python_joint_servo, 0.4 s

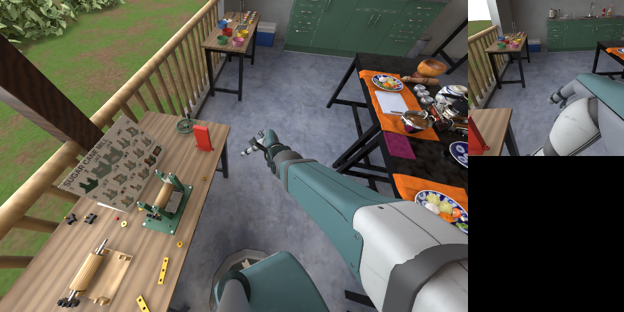R joints -76 8 123 -5 57, 164 552 1139, -38 56 -74, 83 56 0, 71, tips 16 -12 123, 16 104 124, 6 44 75. Torso joints 678. Base. Head 68 57. Camera -34 238 1617, 20 50 -84, 93 -37 0
arm.servo_j([-1.320, 0.147, 2.153, -0.095, 0.990])
arm.gripper.move(0.071)
arm.move_thumb(0.016, -0.012, 0.123)
arm.move_index(0.016, 0.104, 0.124)
arm.move_middle(0.006, 0.044, 0.075)
torso.move(0.678)
base.move(0.000, 0.000, 0.000)
head.move(1.193, 0.999)

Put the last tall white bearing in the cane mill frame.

arm.servo_j([-1.320, 0.148, 2.155, -0.098, 0.990])
arm.move_thumb(0.016, -0.013, 0.123)
arm.move_index(0.016, 0.105, 0.124)
torso.move(0.638)
